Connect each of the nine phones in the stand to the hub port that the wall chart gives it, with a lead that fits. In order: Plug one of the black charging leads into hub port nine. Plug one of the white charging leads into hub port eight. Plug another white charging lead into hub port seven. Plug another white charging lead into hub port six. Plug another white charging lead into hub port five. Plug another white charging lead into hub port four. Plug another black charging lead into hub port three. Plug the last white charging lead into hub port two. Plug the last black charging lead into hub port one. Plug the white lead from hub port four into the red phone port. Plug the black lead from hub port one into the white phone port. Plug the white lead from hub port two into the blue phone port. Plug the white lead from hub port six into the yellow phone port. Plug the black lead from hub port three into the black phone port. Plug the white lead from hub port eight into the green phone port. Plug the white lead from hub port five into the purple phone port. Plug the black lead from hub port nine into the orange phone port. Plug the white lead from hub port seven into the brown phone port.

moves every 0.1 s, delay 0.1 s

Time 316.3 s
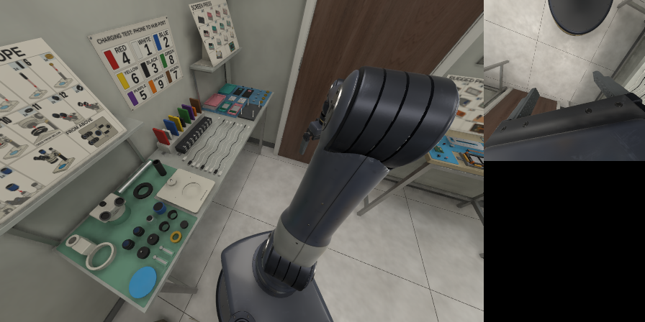C550 R574615359500600500403500474110e540528287 E485550

hold
R500497500
R500490500e500491500
R500482499e500482500
R500479499e500478500
R500481500e500479501
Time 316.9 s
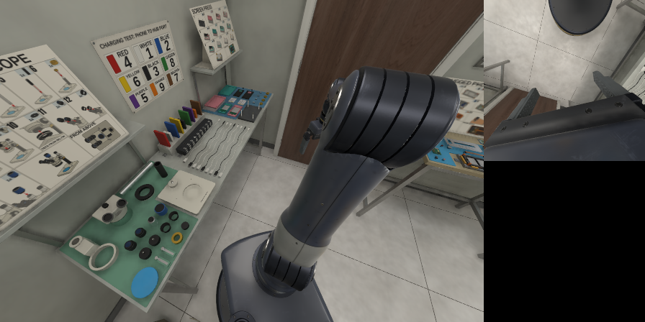C550 R574615359500600500403500474110e540529287 E485550

R500487500e500485501
hold
hold
hold
hold
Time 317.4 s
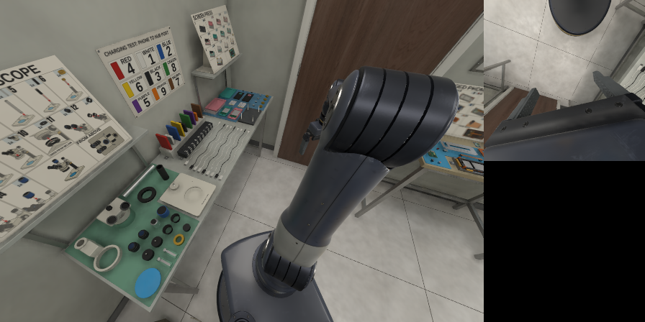C550 R574616359500600500403500474110e540528288 E485550

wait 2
B503497504
B507492509
B512486514
B517481520
B521477525
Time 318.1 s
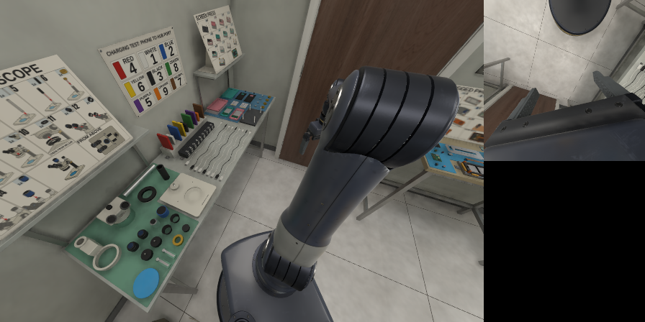C550 R574615359501600500403501474110e540528288 E485550

B525472530
B529468534
B533465539
B537461544
B540458547
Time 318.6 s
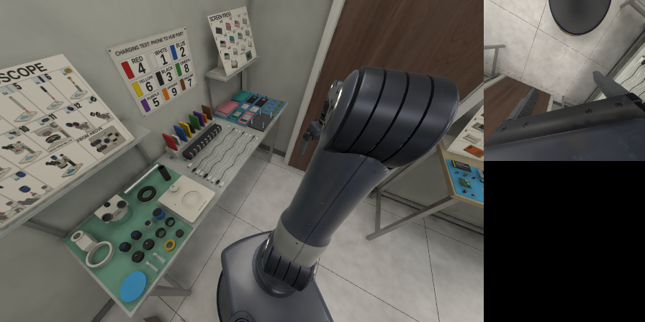C550 R574615359500600500403501474110e540528288 E485550

B542455549
B545453553
B547451555
B547451555
B549448558
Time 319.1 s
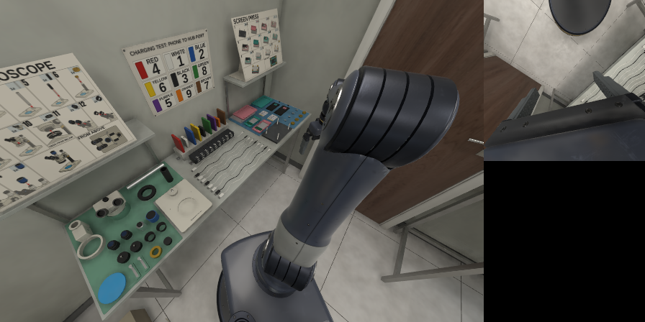C550 R574616359500600500403500474110e539528287 E485550

B549449557
B549449558
B549449558
B548449556
B546452553
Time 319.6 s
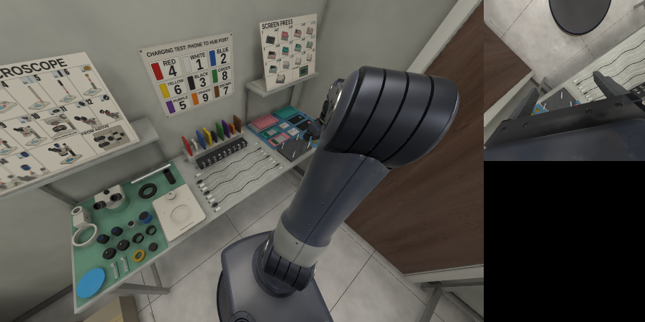C550 R574615359500600500403500474110e540528288 E485550

B545453553
B543455550
B539458546
B536461543
B532465539
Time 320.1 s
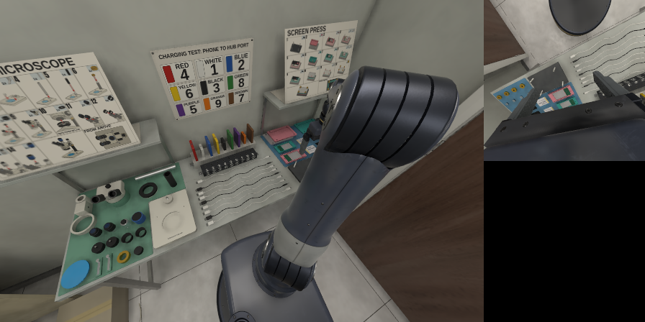C550 R574616359500600500403500474110e539528287 E485550

B529469534
B525473529
B521477525
B516482520
B512487515
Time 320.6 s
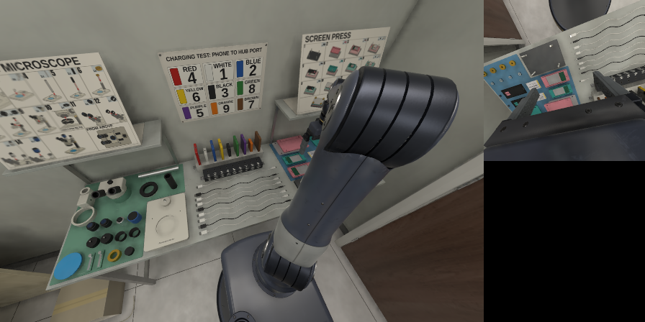C551 R574616359500600500403500474110e539528287 E485550

B507492509
hold
hold
hold
hold
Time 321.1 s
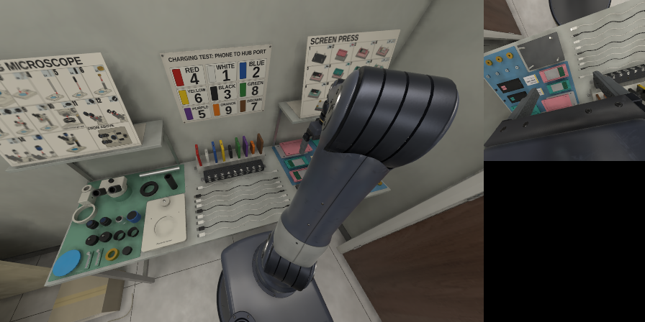C550 R574615359500600500403500474110e540528288 E485550

hold
E503498
E510494
E514491
hold
hold
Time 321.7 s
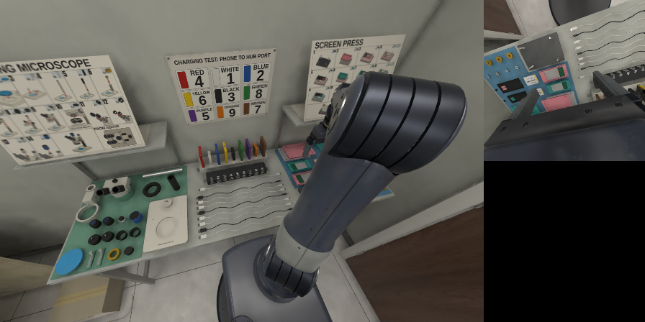C549 R578616357500600500403500477110e541528286 E487549

hold
hold
hold
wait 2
R488501499497504502460
R475503498493509505460
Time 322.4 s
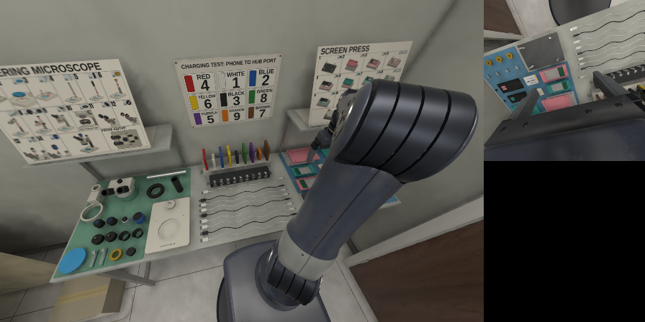C549 R580616355500600500402500480110e543529285 E488548

R461505497489514507460
R451506495486518509460
R446507495485520510460
R446507495484520511460
R446507496485520511460
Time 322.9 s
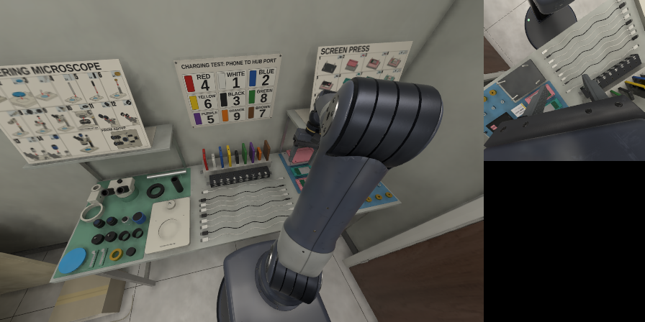C549 R555620353482596479402484513066e541530291 E488548

R446508496485521511461
R449512496485520511500
R452519497484520512500
R455525497484521511500
R457530497485521511500
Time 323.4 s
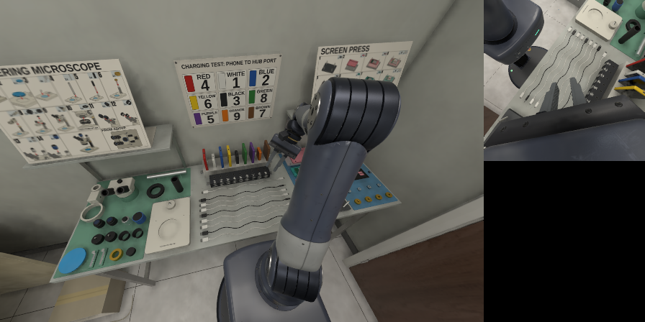C549 R527627351453581465419476554022e540534301 E488548

R458532497485521511500
R458533498485521511500
R459533498486521510500
R460532498486521510500
R460533498485521511500
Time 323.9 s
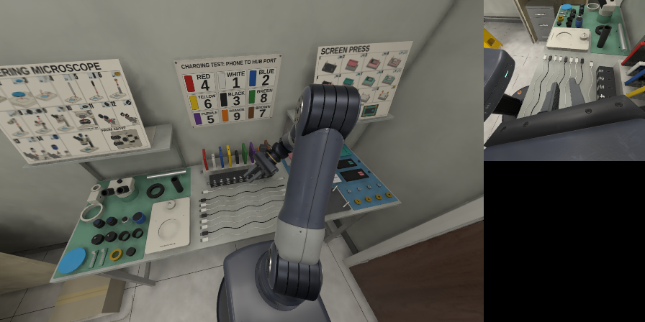C549 R504645350426559469451484586022e540542316 E488548

R462532499486520510500
R469526499488516508500
R478519498492512505500
R489510499496507503500
R497503499
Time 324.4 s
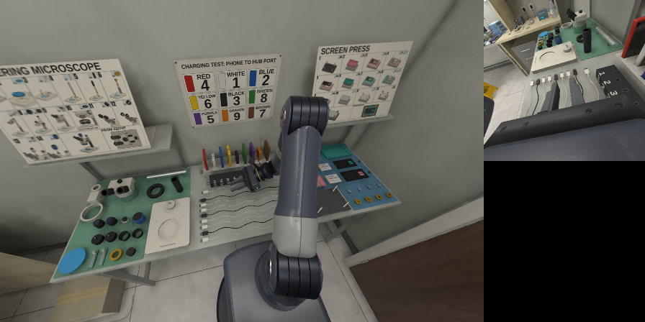C549 R487659349411541481479499598022e537555331 E488548

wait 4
R501499499
hold
R500499499
hold
hold
hold
R493507501
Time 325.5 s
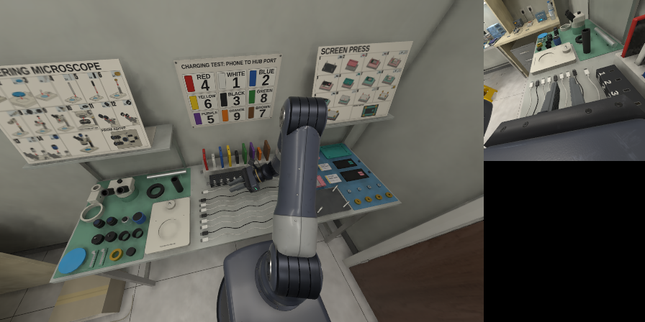C549 R487659349410541482480499598022e537556332 E488548

R485515502
R476524503
R470531504
R467534505
R467533504500499499500
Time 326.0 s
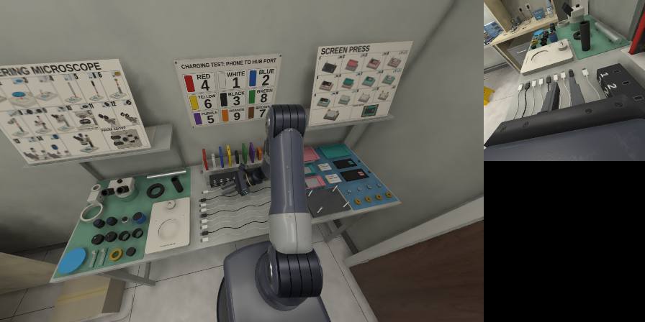C549 R475671351410541482480499598022e530564339 E488548

R468528501
R469523498501500500500
R477515496
R484510496
R492505498
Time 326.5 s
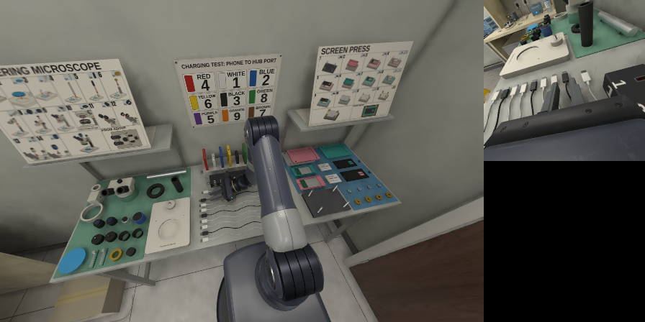C549 R459684351411541481479499598022e516577345 E488548

hold
hold
hold
hold
R495502500500498500500
R490506500500497500500
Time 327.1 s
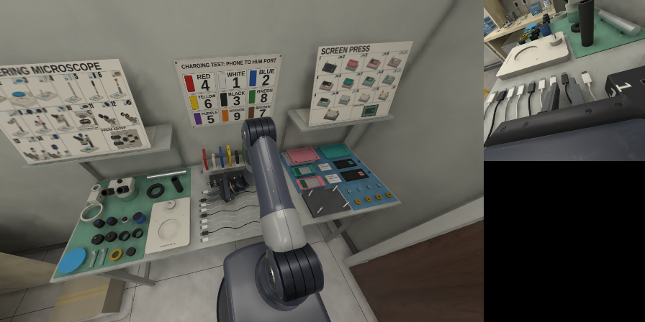C549 R457685351411541481479499598022e514578346 E488548

R488506498
R487502497
R488501496
R491501497
R495502498
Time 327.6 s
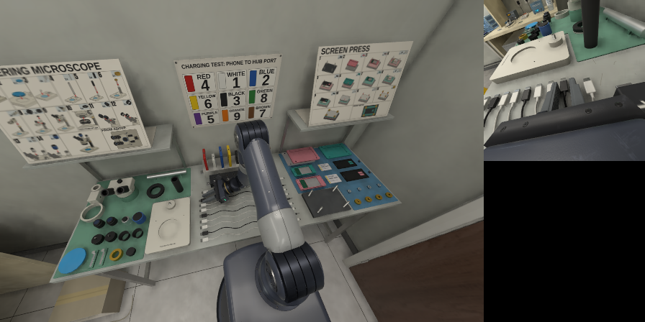C549 R451688350411541479476499597022e508581345 E488548

R498503499
hold
hold
R499501499500500499478
R499500499
hold
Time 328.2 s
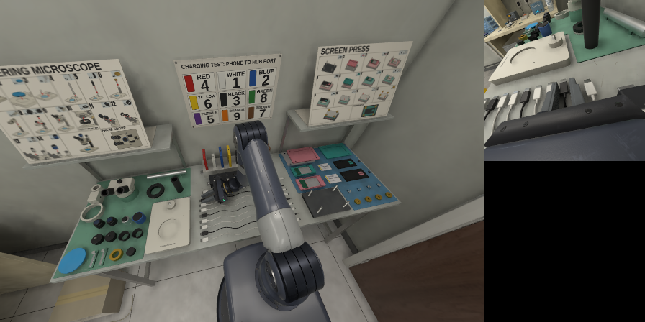C549 R450688350411541478476500597022e507582345 E488548

hold
hold
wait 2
R503492500501500499500
R507482501502501496500
R517469503503501490500
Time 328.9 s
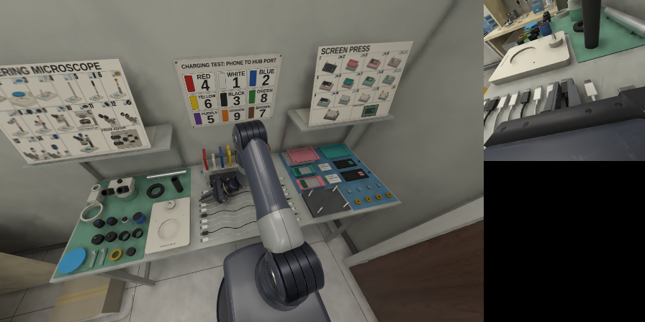C549 R450687350412542479476499597015e507580344 E488548

R525461508505501484500
R525463520506501479500
R524468533507502477500
R524475541507502476500
R528481543507503476500
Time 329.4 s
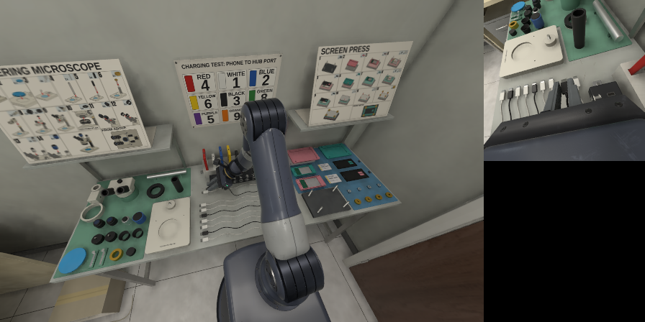C549 R461669359428568486478497598015e514554329 E488548

R538489536508503476500
R549497525508502476500
R556501519507502476500
R558502516507503476500
R560503516508503476500
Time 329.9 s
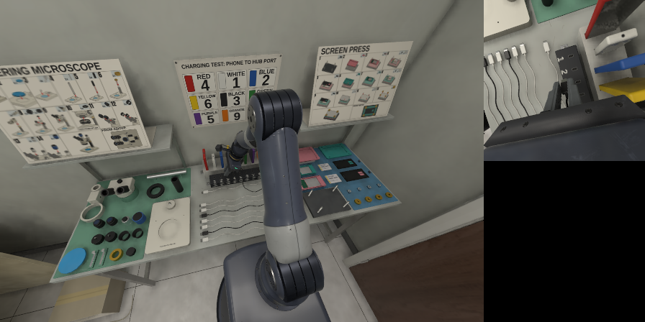C549 R483664376464593500481493598015e518547321 E488548

R559503516507502476500
R559503515507502476500
R560504516507502475500
R556506516507502475500
R551509516507503476500
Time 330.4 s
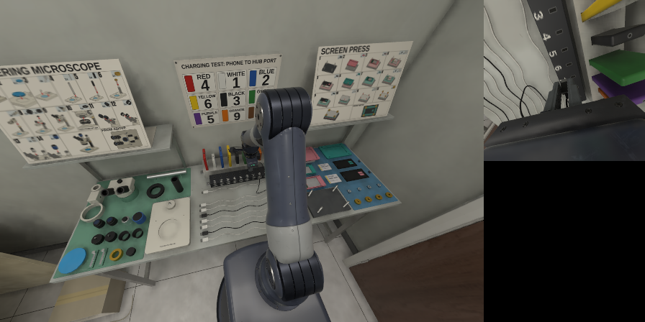C549 R515666384508599514481488597015e521546321 E488548

R539510513506502480500
R525510510505501486500
R512507506503501492500
hold
hold
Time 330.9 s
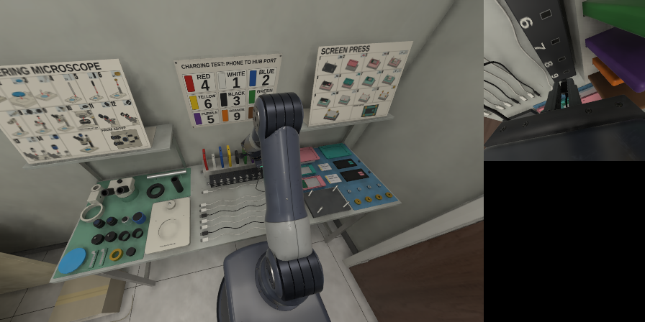C549 R533670391538590522480485597015e520551327 E488548

hold
hold
hold
R502500498
hold
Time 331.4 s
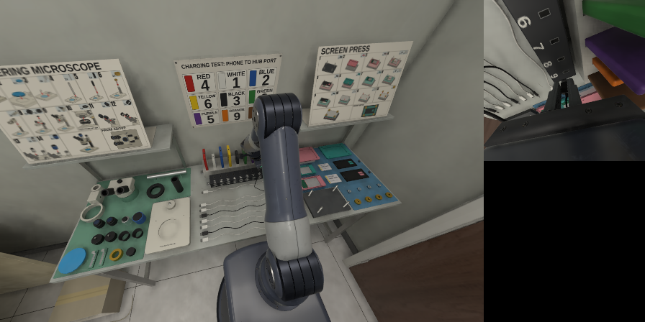C549 R533671391538590522480485597015e520551327 E488548

R501500499
hold
hold
R499506505499499500500
R497513510
R498512507
